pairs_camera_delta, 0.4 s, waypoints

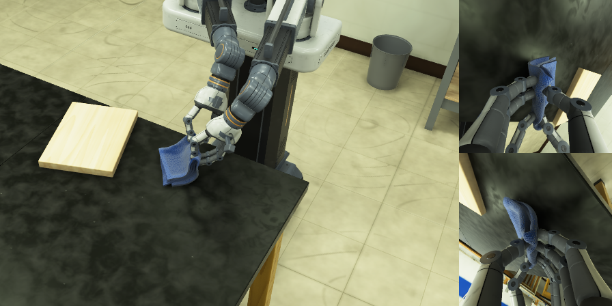R -92 -40 1625, -38 91 14, 83 27 49, 5, tips 0 -15 145, 12 9 145, -12 5 147. L -78 11 1569, -58 62 53, -81 -34 -48, 5, tips 0 16 146, 12 -5 147, -12 -6 146. Camera 1106, 7 -76 -65

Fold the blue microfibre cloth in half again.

R: position x=+33 y=+23 z=+27 rotation rx=+0.0 ry=+0.0 rz=-0.2 grip=-5 thumb thumb_x=+0 thumb_y=+13 thumb_z=-5 index index_x=+0 index_y=-7 index_z=-3 middle middle_x=+0 middle_y=-13 middle_z=-7 | L: position x=+34 y=+23 z=+28 rotation rx=+0.1 ry=+0.1 rz=-0.1 grip=-5 thumb thumb_x=+0 thumb_y=-14 thumb_z=-5 index index_x=+0 index_y=+11 index_z=-5 middle middle_x=+0 middle_y=+10 middle_z=-5
